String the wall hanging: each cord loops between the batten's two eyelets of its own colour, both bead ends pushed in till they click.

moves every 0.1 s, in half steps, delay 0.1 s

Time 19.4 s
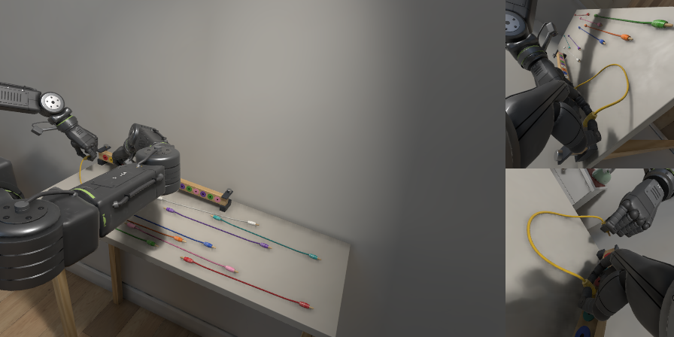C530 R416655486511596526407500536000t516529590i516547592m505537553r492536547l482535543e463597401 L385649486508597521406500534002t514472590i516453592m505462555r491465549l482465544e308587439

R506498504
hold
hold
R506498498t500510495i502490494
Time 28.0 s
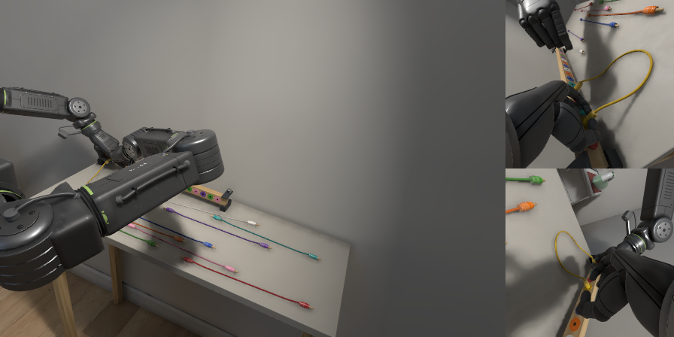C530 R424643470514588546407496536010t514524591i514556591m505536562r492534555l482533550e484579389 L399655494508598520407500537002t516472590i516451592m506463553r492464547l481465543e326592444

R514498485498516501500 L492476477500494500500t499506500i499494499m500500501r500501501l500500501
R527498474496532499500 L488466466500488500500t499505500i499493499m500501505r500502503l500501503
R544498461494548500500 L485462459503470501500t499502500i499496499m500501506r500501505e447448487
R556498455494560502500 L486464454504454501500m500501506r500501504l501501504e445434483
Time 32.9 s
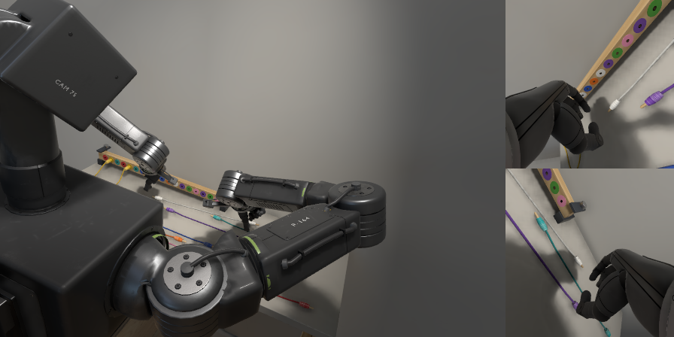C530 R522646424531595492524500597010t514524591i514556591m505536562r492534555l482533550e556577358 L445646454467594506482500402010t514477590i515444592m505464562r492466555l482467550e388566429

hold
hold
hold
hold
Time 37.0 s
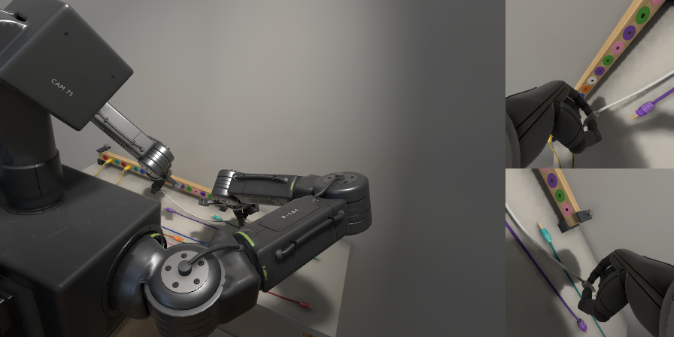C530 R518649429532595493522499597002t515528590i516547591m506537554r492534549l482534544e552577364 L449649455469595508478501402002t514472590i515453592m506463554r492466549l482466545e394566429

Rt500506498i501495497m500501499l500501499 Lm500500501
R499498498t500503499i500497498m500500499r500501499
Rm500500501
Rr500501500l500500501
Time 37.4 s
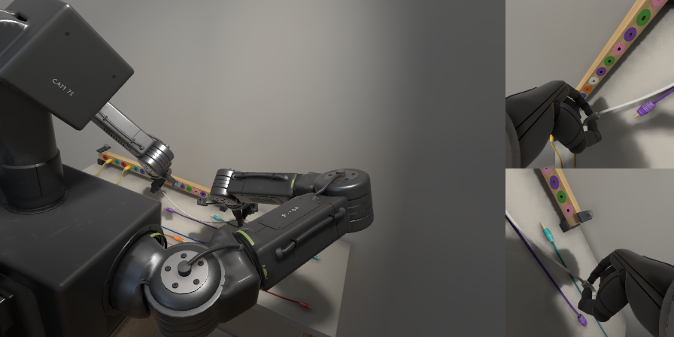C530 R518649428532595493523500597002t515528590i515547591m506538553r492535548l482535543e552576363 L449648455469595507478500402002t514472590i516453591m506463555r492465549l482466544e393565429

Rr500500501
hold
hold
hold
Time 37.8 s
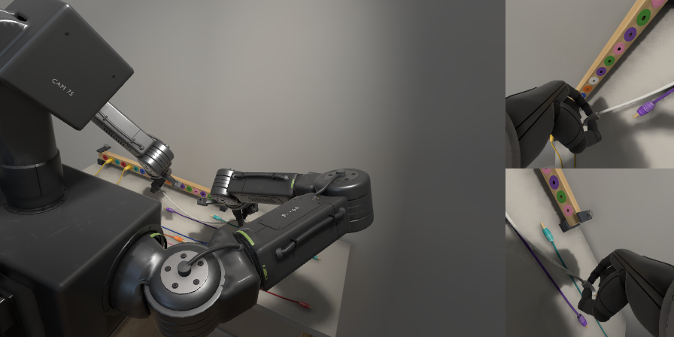C530 R518648428532595493523500597002t515528590i515547591m506538554r492535549l482535544e552576363 L449648455469595507478500402002t514472590i516453591m506463555r492465549l482466544e393565429

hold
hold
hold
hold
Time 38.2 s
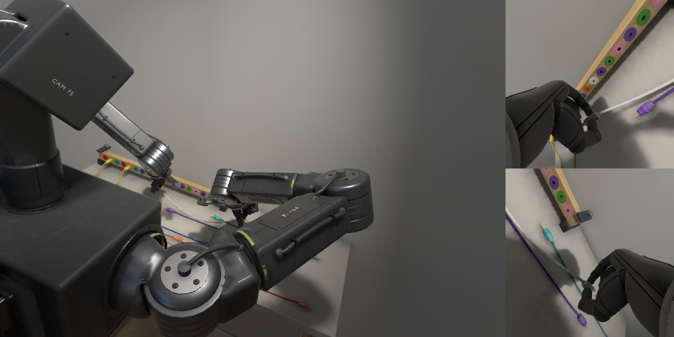C530 R518648428532595493523500597002t515528590i515547591m506538554r492535549l482535544e552576363 L449648455469595507478500402002t514472590i516453591m506463555r492465549l482466544e393565429

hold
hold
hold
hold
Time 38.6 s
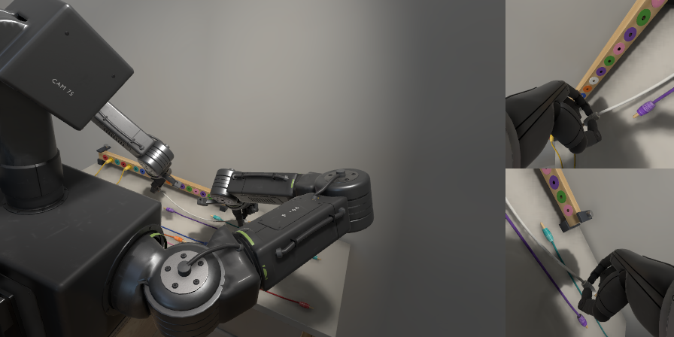C530 R518648428532595493523500597002t515528590i515547591m506538554r492535549l482535544e552576363 L449648455469595507478500402002t514472590i516453591m506463555r492465549l482466544e393565429

R472494506501486502500 L487496500499514498500
R441490514501472502500 L473492501499532498500
R406486523501456504500 L455486503499552496500
R385484528500446506500e463492541 L444484505499564496500t501497499i500503498e367520484
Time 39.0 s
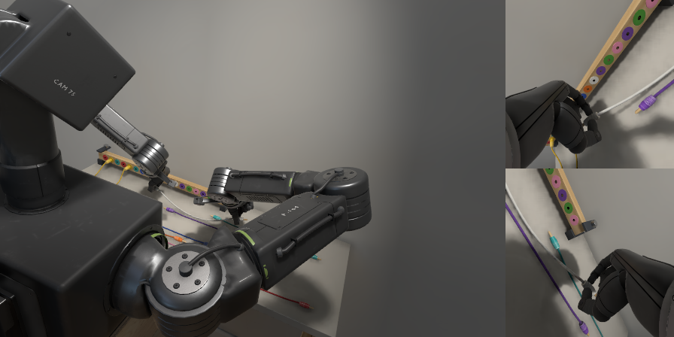C530 R513648430532595496513500599002t515528590i515547591m506538554r492535549l482535544e551575365 L447648456470595510468500405002t514472590i516453591m506463555r492465549l482466544e390564429

R372482533500440506500m500499501l501499500e457490545 L438484505499570496500i500504497e343548475
R368482534500438506500i501496498e451490547 L437482508499572496500t501496499i501505497m500500499r499499499l500499499e336566463
R366482535500438506500t500505498i501495497m500500499r500500499l500500499e449494548 L435482508497574497500t501495498m500500498e348568448
R366482535499438509500r499501499e445494547 L435482508497574497500t501494498i501506497r500499498e368556439
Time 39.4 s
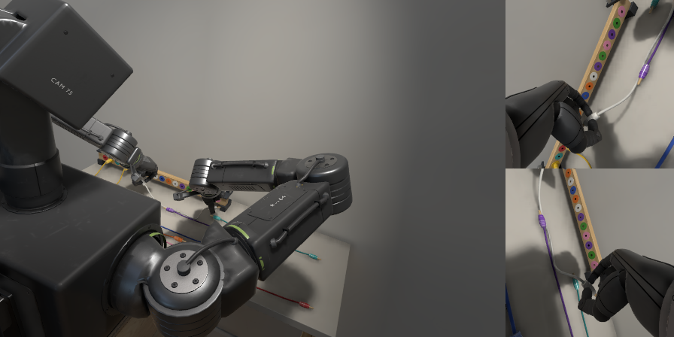C530 R491645436529596506479500598002t515528590i515547591m506537555r492535549l482534544e544574372 L437645457478596519433500426002t515473590i516453591m506463555r491464549l482466544e365570425

R368482534497436510500t501506498i501494497e440496547 L437482508497574497500t501493497e388546436
R370482535496436508500t501507497i501493496m500501499r500501499e436496546 L439482507497574497500i501507496r500500499l500500499e413530440
R378486539498436507500e433500545 L444484509497574497500t500492497e438528450
R391496545496436508500t501508497i502492496l500500499 L455488512497576497500m500499499e458522466
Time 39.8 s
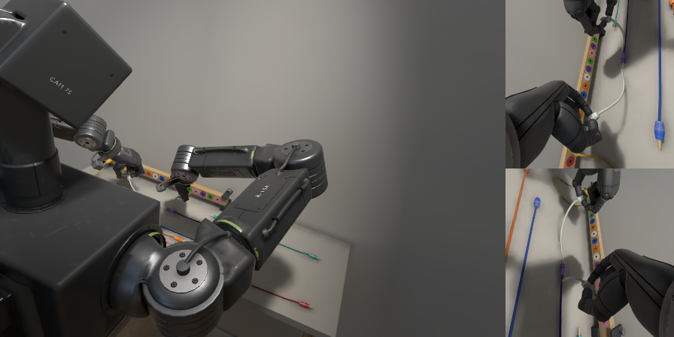C530 R469642442522597512446501584002t515528590i515547591m506538553r491536548l481535543e534573380 L426643459489597524408499460002t515472590i516453591m506463553r492464547l482465543e345578414

R419514558496436508500 L474498518497576497500
R448532574496438508500 L495510523497574499500
R480544581498444507500 L515522531497570499500
R502550582498450507500 L528530537497562499500
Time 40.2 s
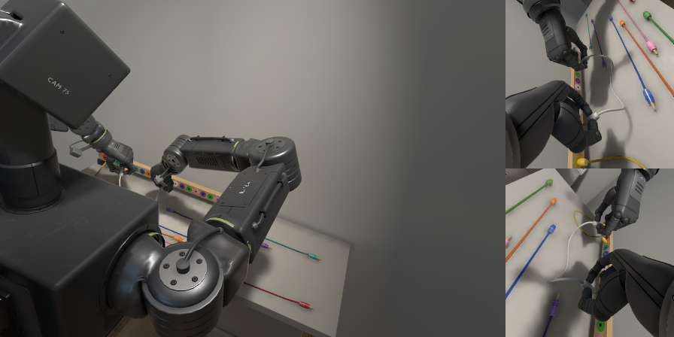C530 R455645453513598515419502559002t515529590i517547592m506538553r492536547l481535543e523576386 L422643462500597524400499502002t515472590i515453591m506462552r491464547l482465543e341581411

R514548569499458504500 L530532538497550499500
R516540552499468504500 L525528534499538498500
R510526528499480503500 L516518522499524498500
hold
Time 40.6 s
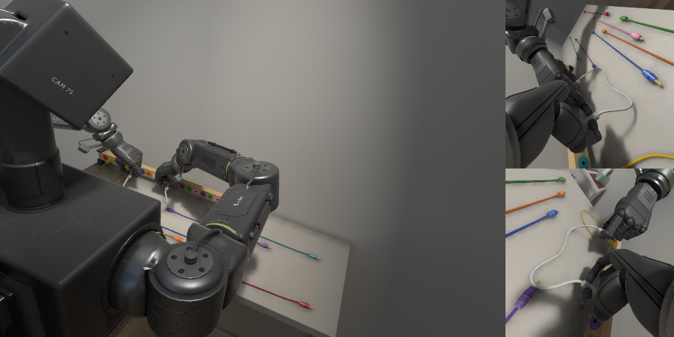C530 R456653464507598516408501538002t514529590i517547592m506538553r492536547l481535543e517592390 L427649469507597521405500530002t515472590i515453591m506462552r491464547l482465543e350585419

hold
Rt501505498i499494496 Lt500495498i501506497
Rt501502499i499496497l501500501 L501500497503500501500t500497499i501504498m500501501
Rm500499501r500499501 L501500497m500501502r500500501l500500501
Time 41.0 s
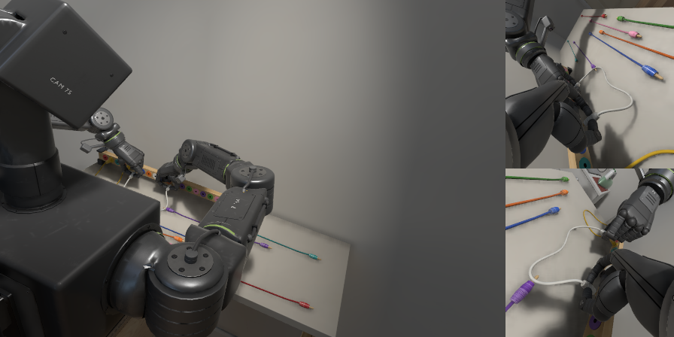C530 R456654465507598516407500536002t514528590i516547592m506538553r492536547l481535543e515596390 L427649470508597521406501533002t515472591i515453591m506462552r491464547l482465543e352587420

Rt501503499i500496498
Rm500499502r500499501l500500501 L501498497500500500500m500500502r500501502l501501502
hold
hold
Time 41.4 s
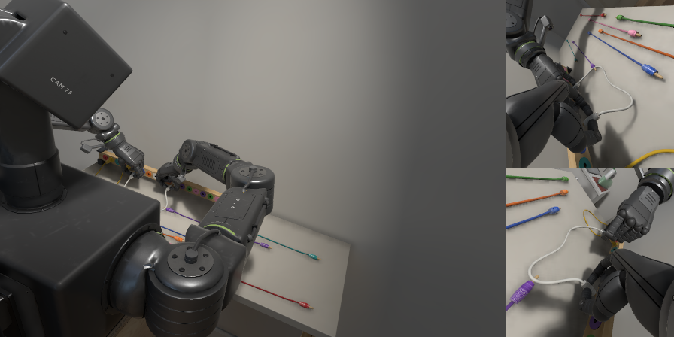C530 R456654465507598516407500536002t515527591i515547591m506537555r492535548l482535544e515596390 L427649470508597521406500533002t515472591i516453591m506463555r492465549l482466544e352587420

R503498497
hold
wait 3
R503500501501500502500
R506502504
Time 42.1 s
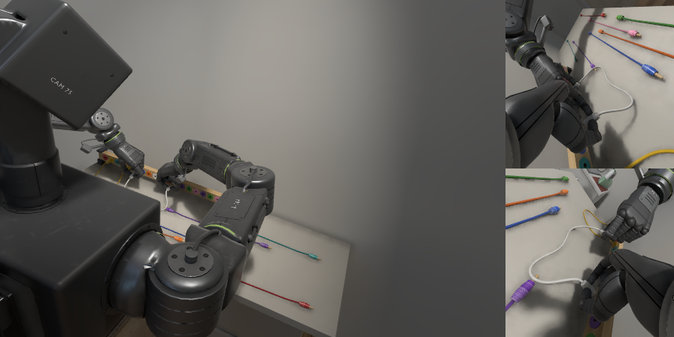C530 R457654465507598516407500536002t515527591i515547592m506537555r492535548l482535544e515596390 L428649470508597521406500533002t515472591i516453591m506463555r492465549l482466545e352587420

R505502507
R505500507
R505498507
R504498505
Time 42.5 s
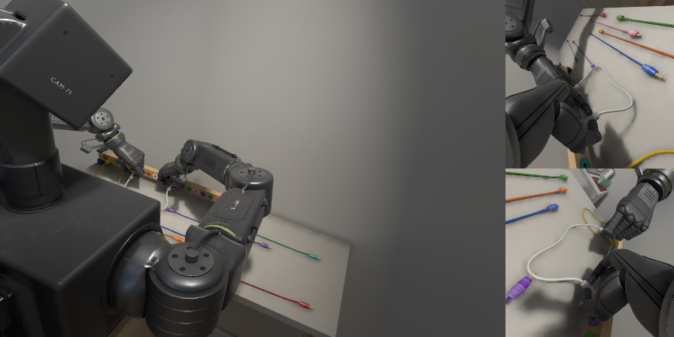C530 R457655467506598516407500536002t515527591i515547592m506537555r492535548l482535544e514597390 L428649470508597521406500533002t515472591i516453591m506463555r492465549l482466545e352587420

R505498502
hold
hold
R501498497
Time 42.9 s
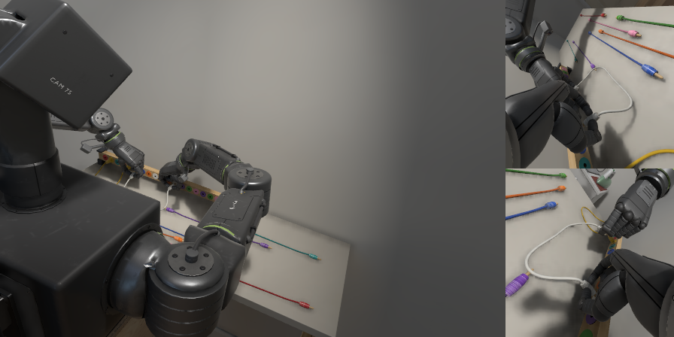C530 R458655468506598516407500536002t515527591i515547591m506537555r492535548l482535544e513597391 L428649470508597521406500533002t515472591i516453591m506463555r492465549l482466545e352587420

hold
hold
R503498501t500506498i501494497r500500501l501499501
R503498503t501510496i502491495l501500500
R504498505i502491494m500501499r500501499l500500499
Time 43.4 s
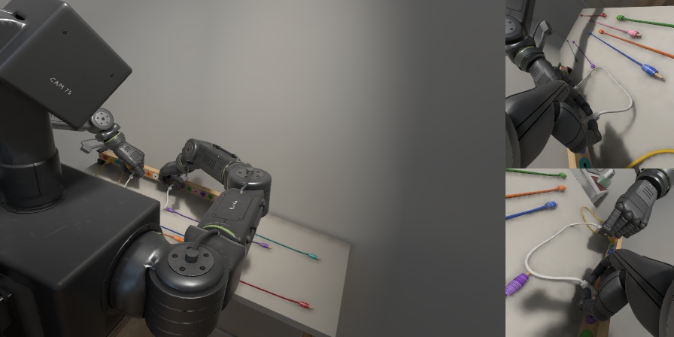C530 R458655468506598516407500536002t515527591i515547591m506537555r492535549l482534544e513597391 L428649470508597521406500533002t515472591i516453591m506463555r492465549l482466545e352587420

R506498504t500512494i502489493m500501498
R506498506t500514492i502487491 L501498497
R506500506500502500500t500516491i502486490l500501499
R506500506t501518490i503484489r499500499
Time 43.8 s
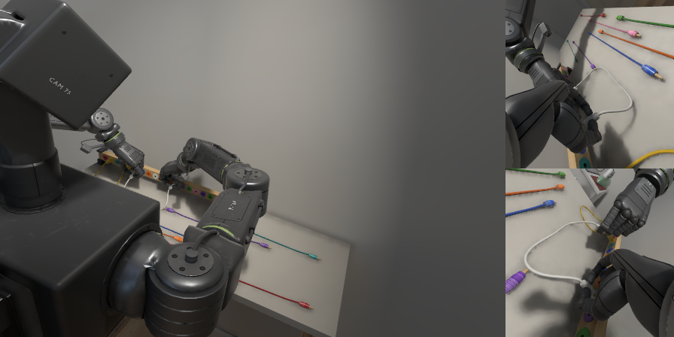C530 R458654469506599516407500536002t516528591i516547591m506538554r492536548l482534543e512598391 L427649470508597521406500533002t515472591i516453591m506463555r492465549l482466545e352587420

R508500506t501520488i504483487
Rt501521487i504482486
hold
hold
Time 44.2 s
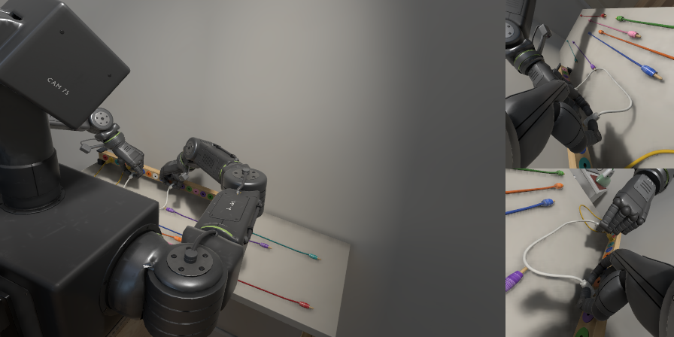C530 R458655469506599516407500537002t516528591i516547591m506538553r491536547l481535543e511598391 L427649469508597521406500533002t515472591i516453591m506463555r492465549l482466545e352587420

R508498504
hold
hold
hold
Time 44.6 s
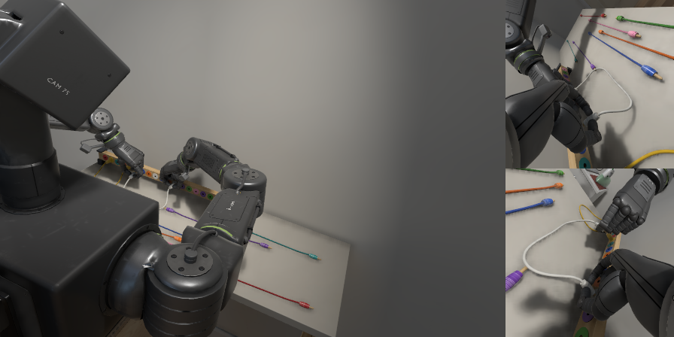C530 R458655469506599516407500537002t516528591i516547591m506538553r491536547l481535543e511598391 L427649469508597521406500533002t515472591i516453591m506463555r492465549l482466545e352587420

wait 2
R506500500t500512493i502489493
R505500496t500501500i500499500
Rt500499500i500501500
R505498496502500499500t500498500i500502500
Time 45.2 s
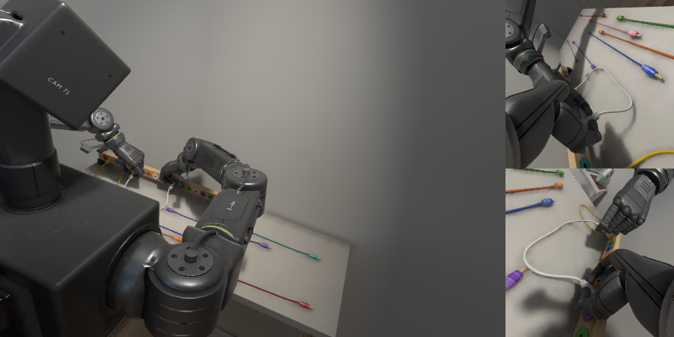C530 R458655469506599516407500537002t516528591i516547592m506538553r491536547l481535543e511598391 L428649470508597521406500533002t515472591i516453591m506463555r492465549l482466545e352587420

R502498493511500496500t500497500i500502500
R498498488521500493500t500497500i500503500
R495498480531500491500i500503500
R493496473536500489500i500503500
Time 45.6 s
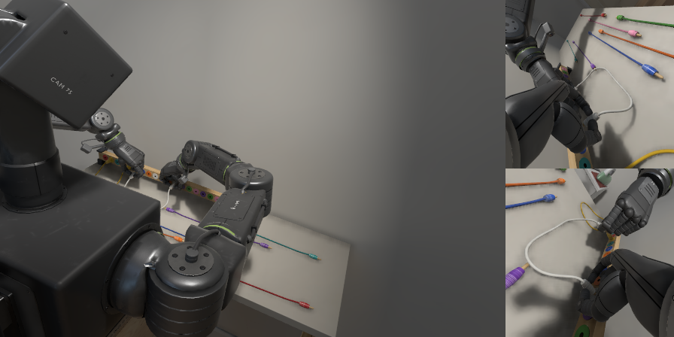C530 R459655469509597523407500537007t516525591i516550591m506538553r491536547l481535543e514597390 L428649470508597521406500533002t515472591i516453591m506463555r492465549l482466545e352587420

R491498467539500490500t499500500i499502500m500499504r500500503l500499501
R491498467537500491500t498504499i499497500m500499509r501498508l501497507
Rt498506499i500495500
R495500487512500498500
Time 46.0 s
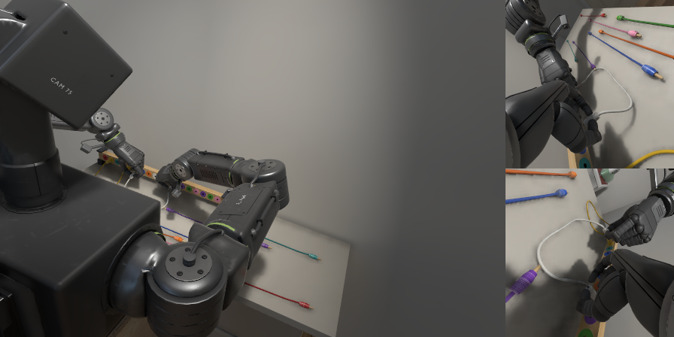C530 R457654466515589544407497537005t515526591i515551592m506537559r492534552l482533546e521590389 L428649470508597521406500533002t515472591i516453591m506463555r492465549l482466545e352587420

R500500494504500501500t500504500i501495500r500500502l500500502
Ri500495500
Rt500502500i500495500
R499498498t500503500
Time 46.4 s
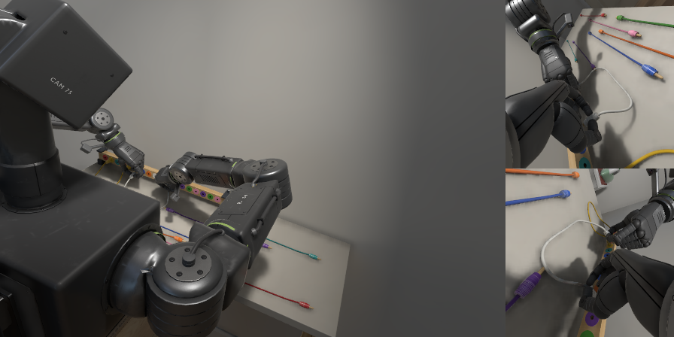C530 R457654465515587547407496537000t515531591i516545592m506537562r492534555l482533550e522589388 L428649470508597521406500533002t515472591i516453591m506463555r492465549l482466545e352587420

R501498504t500504500i501495499
R503500509t500505500i501495498
R507500513t500505499e489494504
R508500512t500504497i501496497
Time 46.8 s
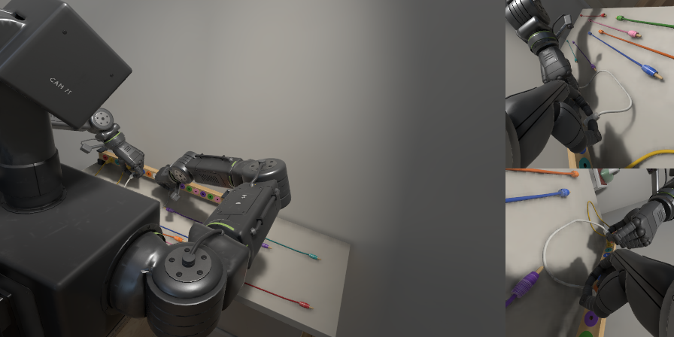C530 R457654466514587546407496537000t515533592i516543593m506537562r492534555l482533550e521589388 L427649470508597521406500533002t515472591i516453591m506463555r492465549l482466545e352587420

R510498516t501510493i502490492m500500498r500500498l500501498
R511500519t501516489i503485488m500500497l501500498
R510500516t502518488i503484487r500500497l501500498
Rt502518489m500500497l501500498
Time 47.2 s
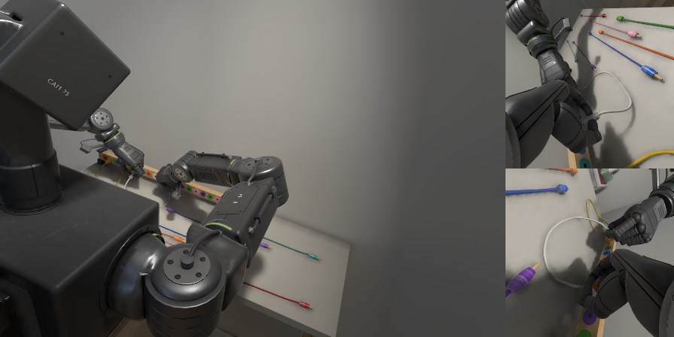C530 R457655467514587546407496537000t516532590i516542591m506537560r492534554l482533548e520589389 L427649469508597521406500533002t515472591i516453591m506463555r492465549l482466545e352587420

Rr500500498
Rm500500497r500500498l500500498
Rr500500498l500500498
Rm500500497r500500498
Rr500500498l500500498
Rm500500498r500500498l500501498
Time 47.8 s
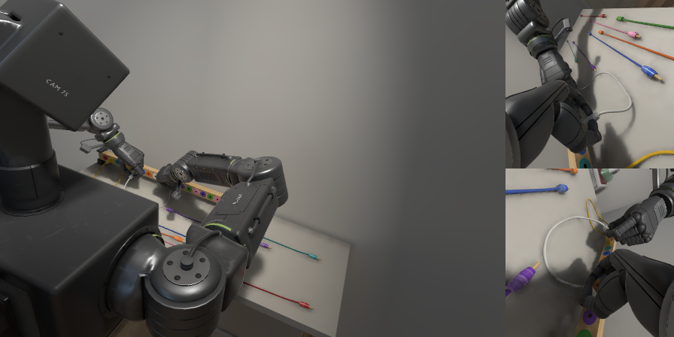C530 R458655467514587547407496537000t516532590i516542591m506537555r492534550l482533545e519589389 L427649469508597521406500533002t515472591i516453591m506463555r492465549l482466545e353587421

Rm500500498
R506498506t501515491i502487490m500500499l500501500
R504498499t500505496i501498496m500500504r499500503l500500502
R501496491t499494501i499510500m499499508r500499503l500499505
R500492487t499491502i498513501r500500506
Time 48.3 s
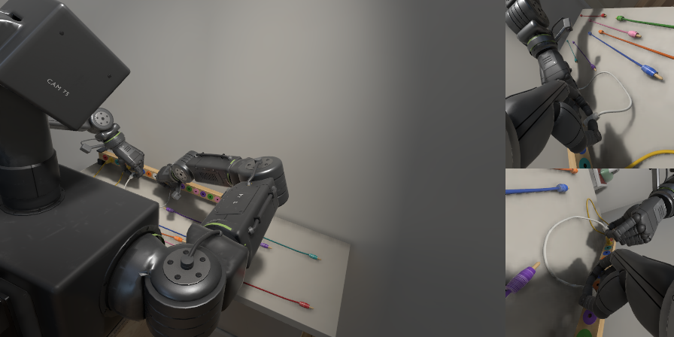C530 R458655467515587547407496537000t516532589i517543591m506537556r492534550l482534545e520589389 L428649470508597521406500533002t515472591i516453591m506463555r492465549l482466545e353587421

R503474478t498489502i497513501m500500505 L511500496498500501500
R513452464t499493500i498507500 L528504496492502503500
R525442451t499498499i499502500l500500501 L545512501489502504500e553504530
R536448440i500499500l500500502 L554520508487502507500e568506537
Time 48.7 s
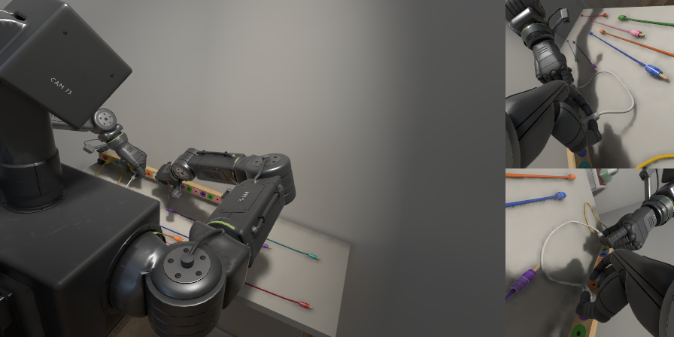C530 R459650464515587547407496537012t514522591i514557591m505536562r492534555l482533548e523586388 L430650470507598519406500534002t515472591i516453591m506463555r492465549l482466545e354587421

R538462440t500501500r500500501 L553524513487502507500e571508532
R535474443i500499500 L544522516489500504500t501496499
R523484458 L529516511492500503500t501495498i501505497
R512492474 L517508505i501506497m500500499r500499499l500499499
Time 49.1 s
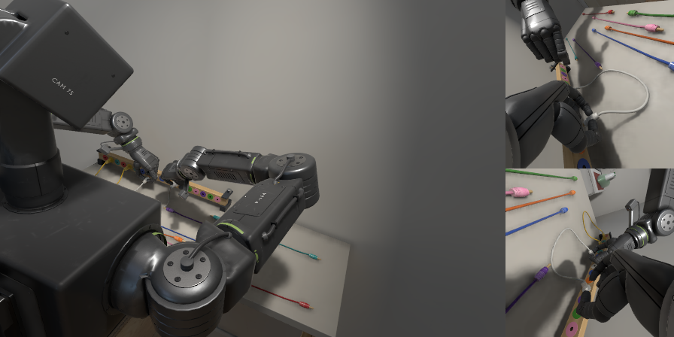C530 R465644455515587547407496537010t514523591i514556591m506536562r492534556l482533550e533581382 L438654472504599511406500535002t515472591i516453591m506463555r492465549l482466545e365588427

Lt500497499i500504498
hold
hold
Lm500500501r500501501l500500501
